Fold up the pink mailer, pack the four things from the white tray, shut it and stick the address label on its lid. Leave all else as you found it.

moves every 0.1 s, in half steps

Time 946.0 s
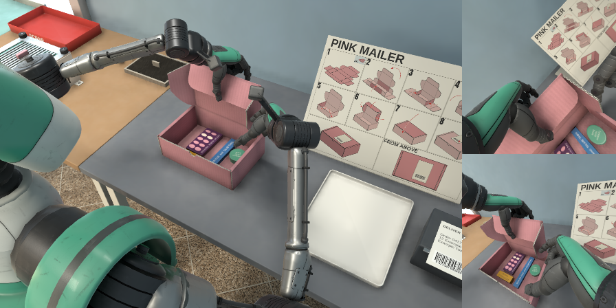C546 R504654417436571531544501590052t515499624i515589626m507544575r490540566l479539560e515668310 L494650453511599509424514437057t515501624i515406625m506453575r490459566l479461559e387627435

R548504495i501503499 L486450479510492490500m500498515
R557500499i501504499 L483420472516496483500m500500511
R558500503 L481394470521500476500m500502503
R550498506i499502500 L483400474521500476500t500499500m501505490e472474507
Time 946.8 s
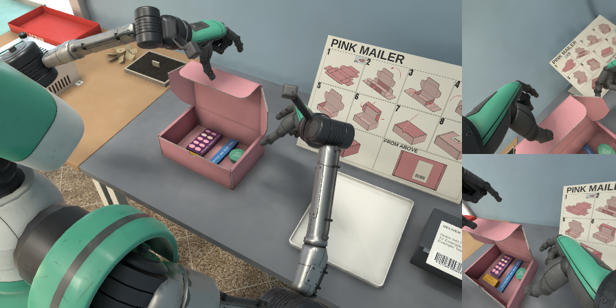C546 R518654418436570531544501590054t515499624i515594625m507544575r490540566l479539560e517665312 L491628447528593524429537439054t515500624i515406625m506457575r490460566l479461559e380620437

hold
hold
R498500498
R496500497
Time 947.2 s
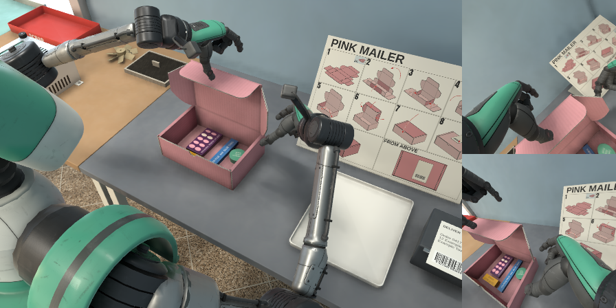C546 R517654418436571531544501590055t515499624i515594625m507544575r490540566l479539560e517665312 L491628447528593524429537439054t515501624i515406625m506457575r490460566l479461559e380620437

hold
hold
R500500500t500501500i500499500 L493502503498500500500i500501500
R507496503498500498500t500507500i500494500 L458504526489500496500t500494500i500507500
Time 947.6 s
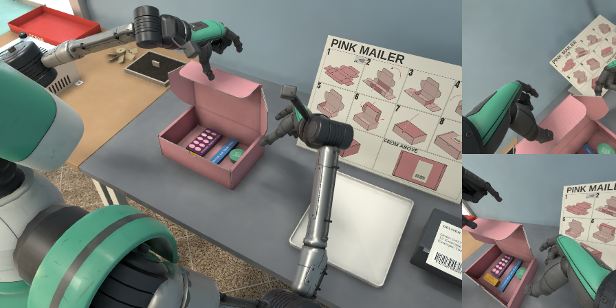C546 R517654417436571531544501590054t515500624i515594625m507544575r490540566l479539560e517665311 L490628447528593522429536439054t515501624i515407625m506457575r490460566l479461559e380621437

R515492507499500496500t500512500i500488500 L419506551477500491500t500489500i500512500
R518490510499500496500t500512500i500488500 L395506567472500488500t500489500i500512500e387524503
R518492510499500496500t500512500i500488500 L391506568470502488500t500489500i500512500e387518494
R519492508499500494500t500511500i500488500 L396506565470502488500t500490500i500512500e394514488
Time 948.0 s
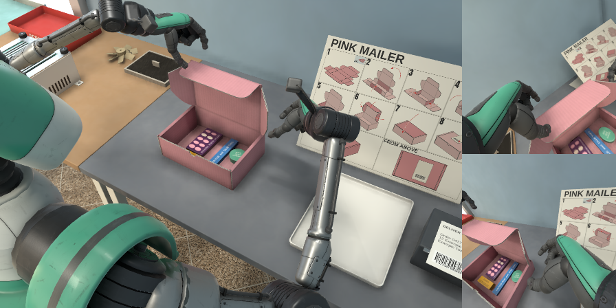C546 R521652419438573530544500590033t515514624i515579625m507544575r490540566l479539560e518663314 L469630460536593503432528433034t515488625i515421625m506457575r490460566l479461559e359625438

R519494506497498493500t500510500i500488500 L398510564469502490500t500490500i500512500
R521492506t500509500i500495500 L400512566469502490500t500491500i500505500
R521490508499500496500t500502500i500495500 L402520566467502490500t500495500i500502500
R518490510499500494500t500502500 L420546564461502490500t501494499i501509498m500500499r500500499
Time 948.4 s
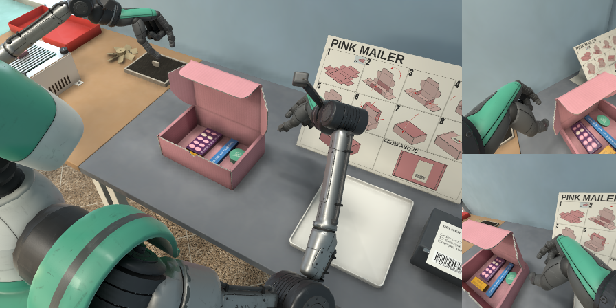C546 R526650421441575528543500590020t515522624i515570626m507544575r490540566l479539560e520660317 L449633473542589482433517428020t515478625i515429625m506457575r490460566l479461559e342628433

R518490510499500494500 L449572555459502492500t501499500i500503500r499500500
R520492512497500495500t501510498i501490498m500500498r500500498l500500499 L496584532463504493500t500498500i500502500
R518492514497500495500t500501500i500498500m499500500r501500500l501500500 L531578506469504494500t501488498i501509498m500500498r500500498l500499499
R506492513t501507499i501493499m500500499r500500499l500500499 L532548494482502499500t500499500i500499500m500500501r501500500l500500501
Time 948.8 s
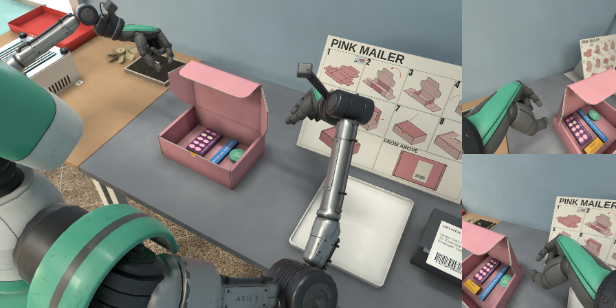C546 R529649424444578527543500590012t515527624i516564625m506544574r490540565l479539559e521657320 L449649478546579459431502427009t515471624i516437624m506457573r490460565l478461559e343635432

R491494515501500496500t500497501i499505501m500500501r500500501l500500501 Lt500500501l500500501
R481496515 Lt500505501i499493501r500500501
R479498512 Lt500502500
R488500508 L500500500
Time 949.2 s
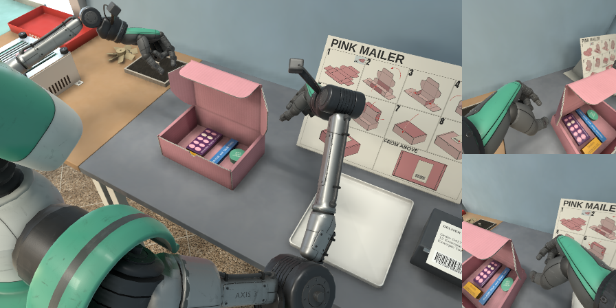C546 R526648426445579527543499590015t515525624i515568626m506544574r490540566l478539560e521657323 L450649477545579458431501427015t515475624i516432625m506457575r490460566l478461560e344636433

hold
hold
hold
hold
hold
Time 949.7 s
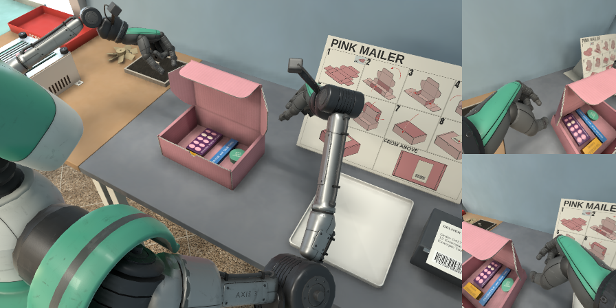C546 R526648427445579527543499590016t515525624i515568626m506544574r490540566l478539560e521657323 L450650477545579458431501427016t515475624i515432625m506457575r490460566l478461560e344636433

R475500524498498502500 L531500486498500502500e519492508
R450500547495498503500 L560500473495500503500
R437500553 L570500465
R439500543 L563502461
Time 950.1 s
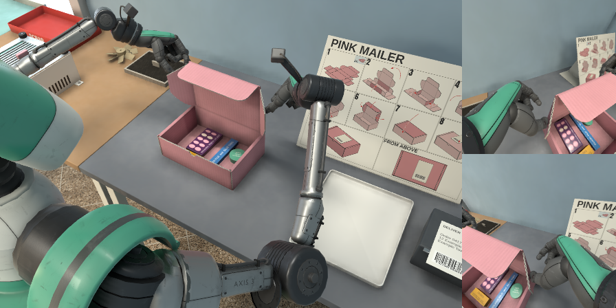C546 R518648434443579525542502591016t515525624i515568626m506544574r490540566l478539560e519656330 L459650473544579457431499427016t515475624i515432625m506457575r490460566l478461560e350635435

R444498534 L552500461
R450498525t501500500 L542498463
R457504510504500499500t504501500 L525504464503500496500
R463512493509500498500t507502500 L509510463505498493500t506499501
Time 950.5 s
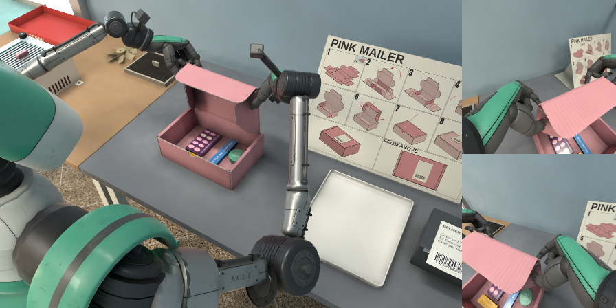C546 R507649439444579526542500591017t511524624i515568626m506544574r490540566l478539560e516657333 L468650465545579458431500427017t511476624i515432625m506457575r490460566l478461560e354636435

R467520479511502494500t508502501 L493518462510498492500t508499501
R474522468516502493500t507502500 L480522466512500488500t507498501
R475526462520500492500 L475526462515500485500t504498500
R471530460522498492500 L473530460518500483500t500494499i500504499m500500498r500500499l501500499
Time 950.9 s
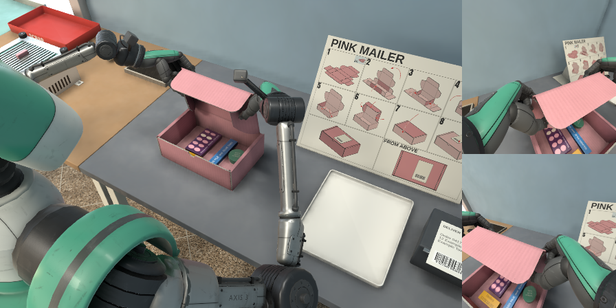C546 R502653433449578536542486590016t517526624i515570626m506544574r490540566l478539560e515665324 L464654458553578466432514428016t516475625i515430625m506457575r490460566l478461560e344639432

R470534455524500490500 L472534458520500483500t499491498i501508499m500500497r500500497l501500497
R468538453527500489500i500498499 L470540455522500482500t499492498i501509498
R468542455527500487500t501501500i500497499 L470546455522500480500m500500497r500500497
R471544460525498487500t501501500i500496499 L471550460520500481500t501495499i500506499m500500497r500500497l501500497
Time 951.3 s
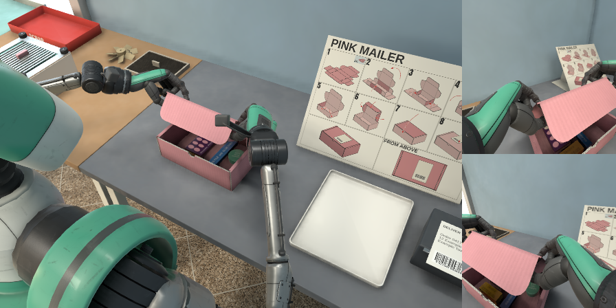C546 R496661424456574551540466585018t516524624i515570625m506544574r490540566l478539560e510673306 L459662449564574478436535431012t513471624i516433624m507457571r490460563l479461557e331641425

R476546467522498490500t500504499 L478550467518500483500t502497499i500504499m500500497
R483544474520500492500t500509498i501493499m500500498r500500498l501500498 L483548474515500487500t503498500i500503500m500500497r500500497
R487538483516500493500t501513497i501489498m500500497r500500497 L487542481512500488500t504498500i500502500m500500497r500499498l500499498
R492528490511500494500t503512498l501501497 L491534486510500492500t504498500i499501500
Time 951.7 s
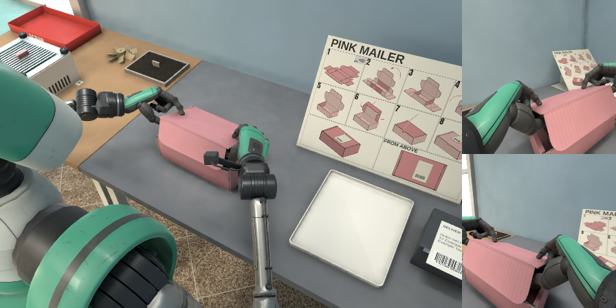C546 R494668420460570560537453580015t514527624i515569625m507544573r490540564l479539558e503677293 L456669445571569485440547435012t512472624i516433625m507457568r490460560l479461554e324646419

R495516495507500497500m500500497r500500497l501500497 L495522493t505499500m500499499r499498500
Rt503505499i501493499m500500497r500500497 Li499500500m500500501r499499501l500500501
Rt503501499i501495499m500500497l500500498 Lt504500500m500500502r500500502l500500502
Rt502499500i500497500m500500497r500500497l500500498 Li500499500m500500503r500501502
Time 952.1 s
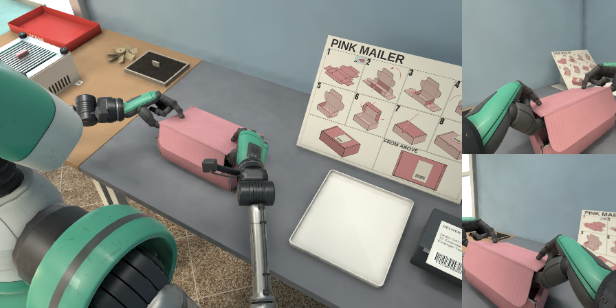C546 R493670420461568562537450578012t515529624i515567625m507544569r490540561l479539555e502677290 L455671444572568487441550437014t513473624i515432625m507457568r490459561l479460555e324648417

R496500497498500502500i500499500r500501498 L498502498t503500500m500500502
R489494484489500506500t501501500m500500501r500500501l501500500 L489496482494500509500t501500500m500500499r500500499l500500499
R481484472480502510500t500502500i500501500l500500501 L484484468486500518500t500501500e488458510
R491468486469500514500t501501500i500501500 L493468484478498528500t500501500i499500500
